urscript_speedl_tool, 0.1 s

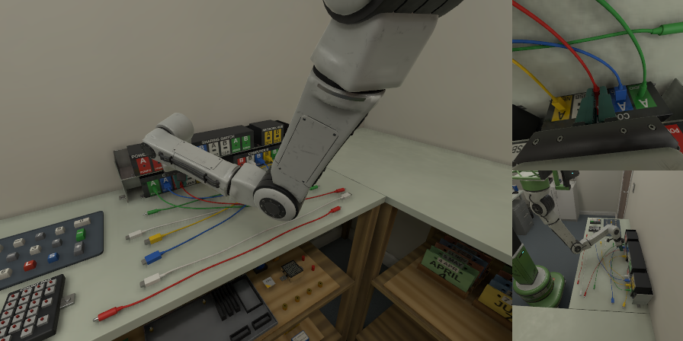R -266 378 683, -21 91 36, -86 0 -51, 11. Base. Camera 419, -1 45 89, 100 3 0

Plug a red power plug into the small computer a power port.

speedl(in_tool([-0.023, -0.002, 0.005, 0.00, 0.00, 0.00]), a=5)
rq_move(255)
set_base([0.000, 0.000, 0.00])
